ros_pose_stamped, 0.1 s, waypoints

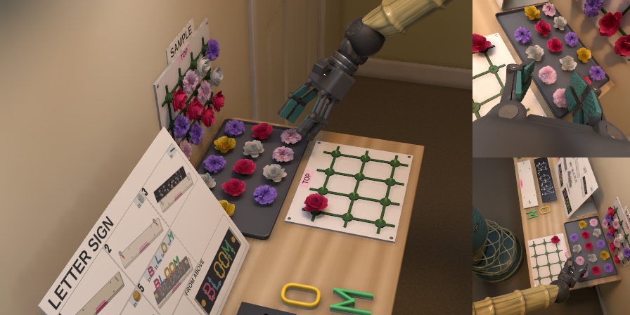R 815 -129 94, 28 65 -71, 91 -41 -1, 66. Base. Camera 110 869 963, 52 -58 -62, -77 -64 -5
pose: {position: {x: 0.8151, y: -0.1285, z: 0.0939}, orientation: {x: -0.776, y: -0.502, z: -0.319, w: 0.210}}
gripper: {position: 0.0665}
base: {forward: 0.0000, left: 0.0000, turn_left: 0.000}

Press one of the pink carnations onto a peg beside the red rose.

pose: {position: {x: 0.8258, y: -0.0996, z: 0.0599}, orientation: {x: -0.776, y: -0.503, z: -0.317, w: 0.211}}
base: {forward: -0.0005, left: 0.0000, turn_left: 0.000}
